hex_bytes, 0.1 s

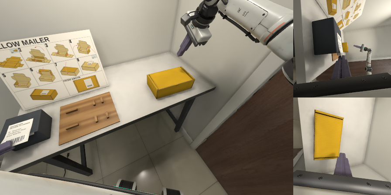R 171 275 541, -15 91 39, -32 -42 85, 0. L -455 380 120, 76 13 64, 10 -99 8, 1. Base. Head 9 49. Camera 1209, 0 75 66, 100 0 0

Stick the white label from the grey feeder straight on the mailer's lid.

800800800800800800FFF80282A7FB800800800FFF800800800800800
